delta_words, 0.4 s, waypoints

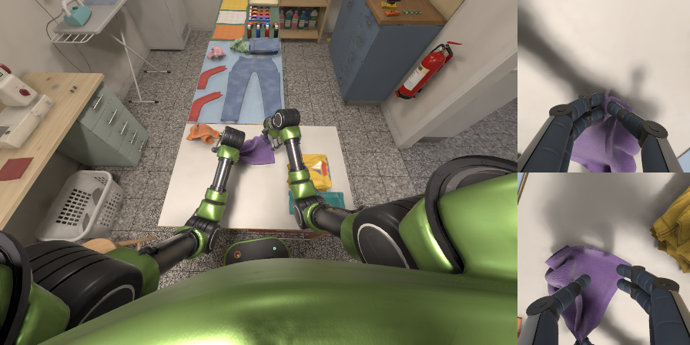R 60 702 517, 0 100 0, 62 0 -79, 36, tips 0 -27 146, 12 26 147, -12 26 147. L -126 726 454, 0 100 0, -44 0 90, 2, tips 0 12 145, 12 -7 148, -12 -6 147. Base. Head -9 63. Camera 1613, 0 89 45, 100 0 0

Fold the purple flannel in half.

R down 12 near 11 cw 1 open 1t500500500i500500500m500500500 L right 0 close 2t500473484i500523487m500521488 B500500500
